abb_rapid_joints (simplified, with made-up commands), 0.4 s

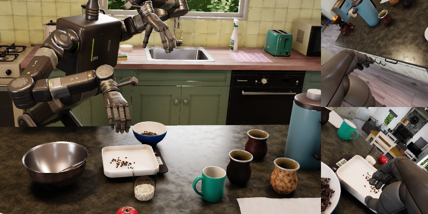R joints 50 62 -41 117 14 -86 74, 558 -405 88, 34 -23 -91, 75 -52 41, 22, tips 15 29 124, 21 65 125, 3 65 125, -12 65 121, -28 68 109. L joints 126 13 -79 104 83 -101 89, 435 -34 291, 0 0 -100, -100 0 0, 96, tips 15 12 123, 21 -106 124, 4 -106 125, -13 -107 122, -28 -104 102. Torso joints 185. Camera 1307 -1359 650, -50 79 -37, 84 55 4
T_ROB_R: MoveAbsJ [50.4,62.2,-41.0,117.0,13.7,-85.9,73.6], v10, fine, tool0;
T_ROB_R: g_MoveTo 21.5;
T_ROB_R: Set_thumb [15.1,28.7,124.2];
T_ROB_R: Set_index [21.3,65.5,125.0];
T_ROB_R: Set_middle [3.5,65.0,125.4];
T_ROB_R: Set_ring [-12.1,65.3,121.1];
T_ROB_R: Set_little [-27.6,67.6,109.1];
T_ROB_L: MoveAbsJ [126.2,13.5,-79.1,104.2,82.6,-100.6,89.1], v10, fine, tool0;
T_ROB_L: g_MoveTo 96.0;
T_ROB_L: Set_thumb [15.0,12.0,123.1];
T_ROB_L: Set_index [21.1,-105.6,124.2];
T_ROB_L: Set_middle [4.0,-106.2,125.3];
T_ROB_L: Set_ring [-12.6,-106.9,121.5];
T_ROB_L: Set_little [-28.1,-104.4,102.2];
Set_torso [185.1];

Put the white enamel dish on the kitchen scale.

T_ROB_R: MoveAbsJ [54.5,62.8,-37.7,126.7,18.8,-97.7,71.8], v200, fine, tool0;
T_ROB_R: g_MoveTo 21.9;
T_ROB_R: Set_thumb [15.2,28.8,124.2];
T_ROB_R: Set_middle [3.5,65.2,125.5];
T_ROB_R: Set_ring [-12.1,65.4,121.2];
T_ROB_R: Set_little [-27.7,67.7,109.1];
T_ROB_L: MoveAbsJ [126.2,13.5,-79.1,104.1,82.6,-100.6,89.0], v10, fine, tool0;
